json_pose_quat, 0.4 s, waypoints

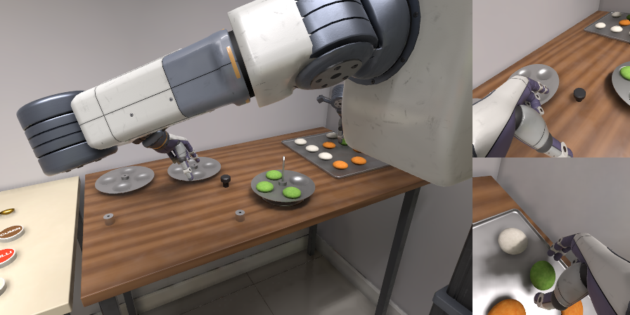R 634 -449 38, 0 0 -100, 24 -97 0, 67, tips 15 6 124, 24 87 125, 7 87 126, -10 40 66, -21 39 59. L 549 255 103, -21 -40 -89, -89 47 0, 72, tips 15 12 123, 15 -106 124, 6 -43 74, -10 -41 66, -21 -39 59. Base. Camera -208 463 484, 83 -38 -42, -43 -90 -3
{"right": {"position": [0.634, -0.449, 0.038], "rotation": [0.000, -0.992, -0.123, 0.002], "gripper": 0.067, "thumb": [0.015, 0.006, 0.124], "index": [0.024, 0.087, 0.125], "middle": [0.007, 0.087, 0.126], "ring": [-0.010, 0.040, 0.066], "little": [-0.021, 0.039, 0.059]}, "left": {"position": [0.549, 0.255, 0.103], "rotation": [0.200, 0.503, -0.832, 0.119], "gripper": 0.072, "thumb": [0.015, 0.012, 0.123], "index": [0.015, -0.106, 0.124], "middle": [0.006, -0.043, 0.074], "ring": [-0.010, -0.041, 0.066], "little": [-0.021, -0.039, 0.059]}, "base": [0.000, 0.000, 0.000]}

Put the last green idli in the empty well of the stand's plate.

{"right": {"position": [0.634, -0.448, 0.025], "rotation": [0.000, -0.992, -0.123, 0.000], "gripper": 0.066, "index": [0.024, 0.088, 0.125]}, "left": {"position": [0.548, 0.254, 0.104], "rotation": [0.199, 0.503, -0.832, 0.119], "index": [0.015, -0.105, 0.124], "middle": [0.006, -0.044, 0.075], "little": [-0.021, -0.039, 0.060]}}
